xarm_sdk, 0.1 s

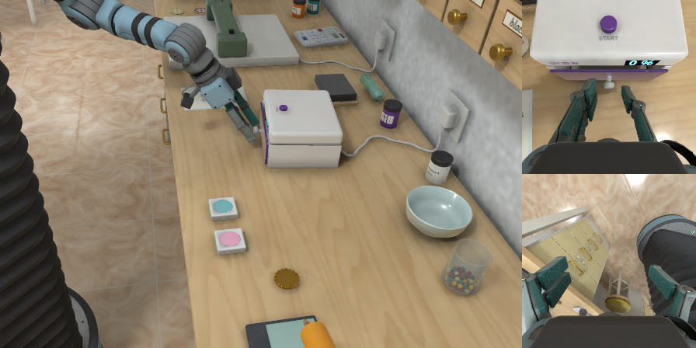R 449 -222 100, 14 25 -96, -97 -17 -19, 120. L 412 499 44, 44 34 -83, 61 -79 0, 42. Camera 926 -293 673, -40 67 -63, 83 55 6
right.set_servo_cartesian([448.7, -221.6, 100.3, -168.9, 12.3, -77.7])
right.set_gripper_position(850)
left.set_servo_cartesian([412.4, 499.4, 43.7, -180.0, -33.7, 37.9])
left.set_gripper_position(294)

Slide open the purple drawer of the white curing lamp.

right.set_servo_cartesian([448.3, -221.8, 100.6, -168.9, 12.4, -77.6])
left.set_servo_cartesian([413.3, 501.1, 42.1, -180.0, -34.0, 37.9])
